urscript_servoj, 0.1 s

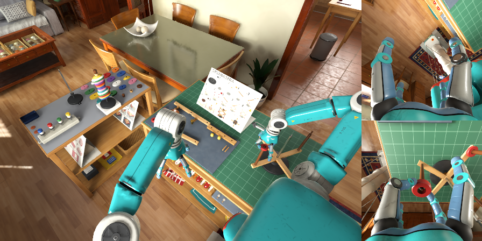R joints 30 124 -56 135 -79 53 -20, 235 -478 252, 0 1 -100, -70 -71 0, 31, tips 0 -22 123, 75 0 122, 0 23 123, -75 0 122. L joints 111 24 -65 73 -71 104 -14, 418 -13 493, 0 0 -100, -1 -100 0, 126, tips 0 73 123, 73 0 123, 0 -73 123, -73 0 123. Torso joints 555. Base. Camera 146 226 1133, 46 -47 -76, -73 -68 -2
servoj([0.5192, 2.1703, -0.9758, 2.3584, -1.3824, 0.9229, -0.3560]) # right
rq_move(192) # right
set_thumb([0.000, -0.022, 0.123]) # right
set_index([0.075, 0.000, 0.122]) # right
set_middle([0.000, 0.023, 0.123]) # right
set_ring([-0.075, 0.000, 0.122]) # right
servoj([1.9437, 0.4257, -1.1355, 1.2801, -1.2366, 1.8221, -0.2358]) # left
rq_move(0) # left
set_thumb([0.000, 0.073, 0.123]) # left
set_index([0.073, 0.000, 0.123]) # left
set_middle([0.000, -0.073, 0.123]) # left
set_ring([-0.073, 0.000, 0.123]) # left
set_torso([0.555])
set_base([0.000, 0.000, 0.0000])

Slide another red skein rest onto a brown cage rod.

servoj([0.5006, 2.1452, -0.9839, 2.3571, -1.4238, 0.9069, -0.3293]) # right
rq_move(221) # right
set_thumb([0.000, -0.014, 0.120]) # right
set_index([0.076, 0.000, 0.122]) # right
set_middle([0.000, 0.012, 0.119]) # right
servoj([1.9434, 0.4263, -1.1353, 1.2811, -1.2365, 1.8220, -0.2355]) # left
set_base([0.000, 0.000, -0.0001])
